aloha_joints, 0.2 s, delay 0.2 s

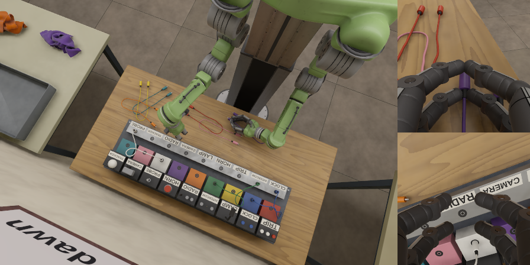R joints 12 -26 72 67 61 -149 -21, 440 -272 164, 0 0 -100, 34 94 0, 23, tips 18 -20 147, 18 20 147, -18 20 146, -18 -20 147. L joints -3 -49 61 55 96 -106 8, 238 -33 39, -20 -87 -45, -97 23 0, 0, tips 18 6 147, 18 -6 147, -18 -8 147, -18 11 147. Torso joints 788. Base. Camera 654 -60 1237, -23 -10 -97, -40 92 0
[-0.059, -0.859, 1.068, 0.952, 1.667, -1.854, 0.145, 0.00, 0.018, 0.006, 0.147, 0.018, -0.006, 0.147, -0.018, -0.008, 0.147, -0.018, 0.011, 0.147, 0.208, -0.457, 1.252, 1.177, 1.062, -2.592, -0.372, 0.19, 0.018, -0.020, 0.147, 0.018, 0.020, 0.147, -0.018, 0.020, 0.146, -0.018, -0.020, 0.147, 0.788, 0.000, 0.000, 0.000]

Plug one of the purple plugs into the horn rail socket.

[-0.247, -1.097, 1.253, 1.223, 1.392, -1.719, 0.391, 0.00, 0.018, -0.021, 0.129, 0.018, 0.031, 0.119, -0.018, 0.032, 0.119, -0.018, -0.030, 0.120, 0.208, -0.456, 1.249, 1.177, 1.061, -2.591, -0.373, 0.19, 0.018, -0.020, 0.147, 0.018, 0.020, 0.147, -0.018, 0.020, 0.146, -0.018, -0.020, 0.147, 0.788, 0.000, 0.000, 0.000]
